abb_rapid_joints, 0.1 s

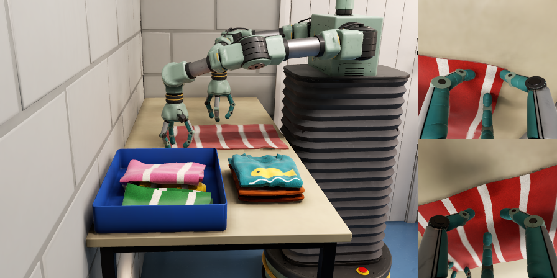R joints 84 17 -95 96 -127 101 92, 482 -32 60, -1 0 -100, -72 70 1, 53, tips 0 -35 147, 30 17 146, -30 18 147. L joints 89 13 -119 43 -92 82 48, 655 182 21, -1 0 -100, 70 72 0, 53, tips 0 34 147, 30 -17 146, -30 -17 147. Torso joints 326. Base. Camera 652 1603 506, -8 -95 -31, -100 8 1
T_ROB_R: MoveAbsJ [84.1,17.4,-94.8,95.6,-127.4,101.2,91.5], vmax, fine, tool0;
T_ROB_R: g_MoveTo 53.3;
T_ROB_R: Set_thumb [0.0,-34.6,147.0];
T_ROB_R: Set_index [30.1,17.3,146.4];
T_ROB_R: Set_middle [-29.9,17.6,146.6];
T_ROB_L: MoveAbsJ [88.9,12.9,-119.5,42.9,-91.7,82.3,48.3], vmax, fine, tool0;
T_ROB_L: g_MoveTo 52.8;
T_ROB_L: Set_thumb [0.0,34.3,146.7];
T_ROB_L: Set_index [29.7,-16.7,146.2];
T_ROB_L: Set_middle [-30.1,-17.4,146.8];
Set_torso [325.7];
Set_base [0.0,0.0,0.0];

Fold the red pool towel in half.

T_ROB_R: MoveAbsJ [85.2,15.7,-95.2,83.9,-124.7,99.7,82.0], vmax, fine, tool0;
T_ROB_R: g_MoveTo 53.5;
T_ROB_R: Set_thumb [0.0,-34.7,147.1];
T_ROB_R: Set_index [30.4,16.8,147.2];
T_ROB_R: Set_middle [-30.1,17.6,146.6];
T_ROB_L: g_MoveTo 53.0;
T_ROB_L: Set_thumb [0.0,34.1,146.7];
T_ROB_L: Set_index [29.2,-16.7,145.9];
T_ROB_L: Set_middle [-30.2,-17.5,147.1];
Set_base [0.0,0.1,0.0];
